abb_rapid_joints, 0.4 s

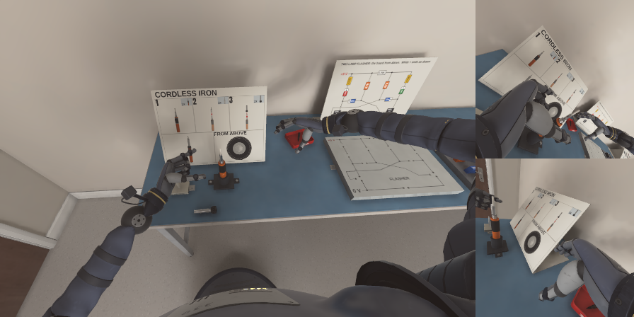R joints 82 61 -112 80 -12 34 110, 571 -266 122, -3 49 -87, 76 58 30, 93, tips 15 -7 124, 21 100 126, 4 103 125, -13 103 122, -28 102 103. L joints -6 31 -24 115 75 -6 41, 478 69 172, 27 -96 1, -96 -27 0, 66, tips 15 9 124, 15 -99 126, 6 -44 74, -10 -40 66, -22 -39 60. Torso joints 756. Base. Head -8 53. Camera 124 -11 640, 60 -9 -80, -14 -99 0
T_ROB_R: MoveAbsJ [82.4,60.8,-112.2,80.0,-12.2,34.5,109.7], vmax, fine, tool0;
T_ROB_R: g_MoveTo 93.1;
T_ROB_R: Set_thumb [15.4,-6.7,124.0];
T_ROB_R: Set_index [20.7,100.2,125.6];
T_ROB_R: Set_middle [3.9,102.7,125.3];
T_ROB_R: Set_ring [-12.6,102.5,121.9];
T_ROB_R: Set_little [-28.2,102.2,103.4];
T_ROB_L: MoveAbsJ [-5.8,31.2,-24.4,114.7,75.3,-6.5,40.8], vmax, fine, tool0;
T_ROB_L: g_MoveTo 65.5;
T_ROB_L: Set_thumb [14.9,9.0,123.8];
T_ROB_L: Set_index [15.0,-99.4,125.7];
T_ROB_L: Set_middle [6.1,-43.7,74.4];
T_ROB_L: Set_ring [-10.0,-40.2,66.1];
T_ROB_L: Set_little [-21.6,-39.0,59.6];
Set_torso [756.3];
Set_base [0.0,0.0,0.0];
Set_head [-8.1,52.7];

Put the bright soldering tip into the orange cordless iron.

T_ROB_R: MoveAbsJ [78.5,62.1,-108.8,83.6,-4.8,33.2,112.0], vmax, fine, tool0;
T_ROB_R: g_MoveTo 51.7;
T_ROB_R: Set_thumb [14.5,14.9,124.2];
T_ROB_R: Set_index [20.7,79.0,125.2];
T_ROB_R: Set_middle [3.9,82.4,125.1];
T_ROB_R: Set_ring [-12.6,83.8,121.8];
T_ROB_R: Set_little [-27.5,89.3,109.4];
T_ROB_L: MoveAbsJ [-2.6,38.2,-26.6,114.2,82.5,-6.5,37.6], vmax, fine, tool0;
T_ROB_L: g_MoveTo 39.0;
T_ROB_L: Set_thumb [15.5,-11.9,112.1];
T_ROB_L: Set_index [15.4,-81.1,111.2];
T_ROB_L: Set_middle [6.1,-43.8,74.4];
T_ROB_L: Set_ring [-9.9,-40.1,66.5];
T_ROB_L: Set_little [-21.4,-39.0,59.4];
Set_head [-8.1,52.6];
